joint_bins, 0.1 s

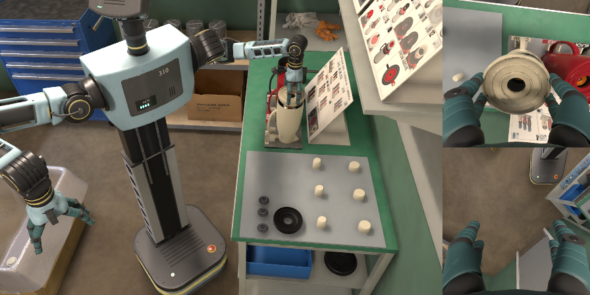R joints 8 106 3 110 -71 95 111, 380 -418 492, 0 0 -100, 0 100 0, 112, tips 19 -66 131, 19 66 131, -19 66 131, -19 -66 131. L joints -46 31 67 114 -122 107 112, 160 575 291, 0 -1 -100, -80 60 -1, 96, tips 19 56 131, 19 -56 132, -19 -57 131, -19 57 132. Torso joints 910. Base. Camera 1029 -362 1284, -58 38 -72, 58 81 -4

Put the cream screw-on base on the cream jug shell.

128 128 128 128 128 128 128 255 128 128 128 128 128 128 128 128 128 128 128 128 128 128 128 128 128 128 128 186 128 128 128 128 128 128 128 128 128 128 128 128 128 128 128 128
